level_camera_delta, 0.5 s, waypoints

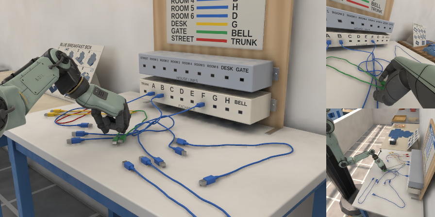R -151 331 959, 3 92 39, 100 0 -8, 18, tips 19 30 149, 20 82 150, 8 53 90, -14 48 79. Base. Camera 366, 0 27 96, 100 2 0

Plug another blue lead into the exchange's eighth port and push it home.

R500517502500501500501t500500500i499500500m500500500r500500500 B500500500
